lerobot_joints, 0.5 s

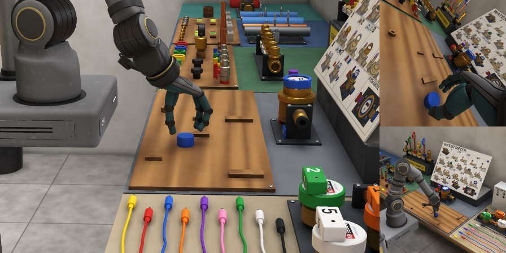R joints 16 10 -24 140 72 41 -130, 348 -106 866, 0 0 -100, 87 49 0, 42, tips 13 12 105, 20 67 105, 6 67 105. Torso joints 531. Base. Camera 389 -1261 1264, -3 95 -32, 100 3 0
{"j1.pos": 16.1, "j2.pos": 10.4, "j3.pos": -24.2, "j4.pos": 139.9, "j5.pos": 71.7, "j6.pos": 40.7, "j7.pos": -129.9, "grip.pos": 53, "thumb_x.pos": 12.9, "thumb_y.pos": 12.1, "thumb_z.pos": 104.6, "index_x.pos": 19.9, "index_y.pos": 66.9, "index_z.pos": 105.3, "middle_x.pos": 5.8, "middle_y.pos": 67.4, "middle_z.pos": 105.3, "t1.pos": 531.0, "forward.pos": 0.0, "left.pos": 0.0, "turn_left.pos": 0.0}

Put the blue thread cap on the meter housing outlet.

{"j1.pos": 17.1, "j2.pos": 14.7, "j3.pos": -23.0, "j4.pos": 140.0, "j5.pos": 77.7, "j6.pos": 40.6, "j7.pos": -136.4, "grip.pos": 35, "thumb_x.pos": 13.0, "thumb_y.pos": 18.7, "thumb_z.pos": 104.6, "index_x.pos": 19.9, "index_y.pos": 58.6, "index_z.pos": 105.3, "middle_x.pos": 5.7, "middle_y.pos": 58.9, "middle_z.pos": 105.3, "t1.pos": 531.0, "forward.pos": 0.0, "left.pos": -0.1, "turn_left.pos": 0.0}
